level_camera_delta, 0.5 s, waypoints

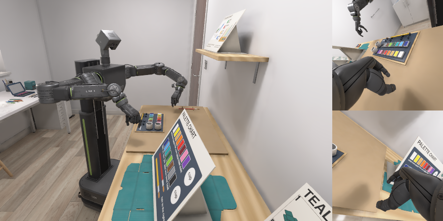R -160 424 885, 0 100 1, 94 0 -34, 35, tips 12 7 105, 13 71 105, 5 36 62, -8 33 55, -18 33 50. L 75 479 1377, -1 100 -1, 50 1 87, 13, tips 12 -21 105, 12 -57 106, 5 -36 62, -8 -34 55, -18 -33 50. Base. Camera 563, 1 36 93, 100 -3 0

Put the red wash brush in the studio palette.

R500500500500500500501t500500500i500500500m500500500r500500499l500500500 L622517577501445499500t500500500i500500500m500500500r500500500l500500500 B500500500
